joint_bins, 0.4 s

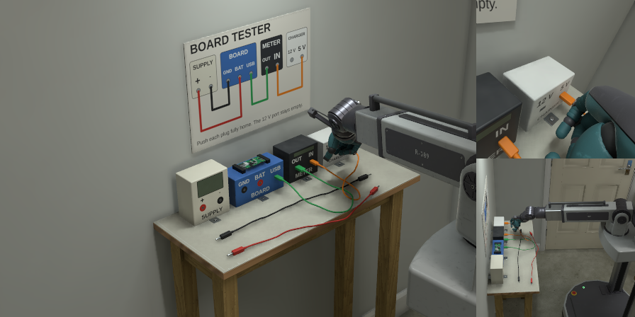R joints 16 81 84 -27 -49 77, 694 -230 70, 33 13 -93, 28 -96 -4, 5, tips 18 31 104, 18 65 105, 7 36 87, -8 31 78, -18 32 71. Torso joints 699. Base. Camera -550 1185 1041, 67 -58 -46, -67 -74 -4

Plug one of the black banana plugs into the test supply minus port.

111 128 104 154 142 80 13 128 128 128 128 128 128 128 128 128 128 128 128 128 128 128 128 128 128 128
